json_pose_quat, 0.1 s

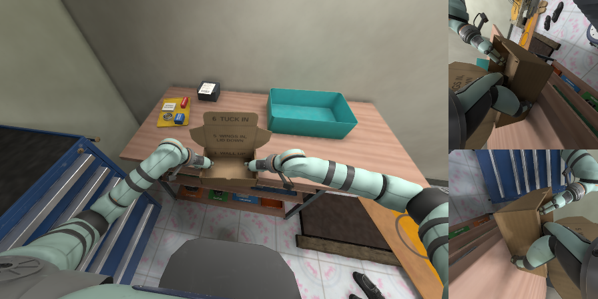R 471 -71 822, 52 2 -85, -7 100 -2, 16, tips 13 22 104, 17 49 106, 4 52 105. L 454 137 822, 40 11 -91, -7 99 9, 3, tips 13 -33 103, 17 -48 104, 4 -48 104. Base. Head 6 46. Camera 133 9 1369, 60 8 -79, 11 -99 -1
{"right": {"position": [0.471, -0.071, 0.822], "rotation": [0.271, -0.034, 0.962, -0.001], "gripper": 0.016, "thumb": [0.013, 0.022, 0.104], "index": [0.017, 0.049, 0.106], "middle": [0.004, 0.052, 0.105]}, "left": {"position": [0.454, 0.137, 0.822], "rotation": [0.208, -0.027, 0.976, 0.051], "gripper": 0.003, "thumb": [0.013, -0.033, 0.103], "index": [0.017, -0.048, 0.104], "middle": [0.004, -0.048, 0.104]}, "base": [0.000, 0.000, 0.000], "head": [0.112, 0.798]}

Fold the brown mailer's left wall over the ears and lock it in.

{"right": {"position": [0.470, -0.072, 0.821], "rotation": [0.299, -0.035, 0.953, 0.010], "gripper": 0.007, "thumb": [0.013, 0.025, 0.104], "index": [0.017, 0.043, 0.106], "middle": [0.004, 0.047, 0.105]}, "left": {"position": [0.455, 0.137, 0.820], "rotation": [0.207, -0.028, 0.976, 0.052], "gripper": 0.000, "thumb": [0.019, -0.066, 0.082], "index": [0.017, -0.024, 0.091], "middle": [0.004, -0.038, 0.099]}}
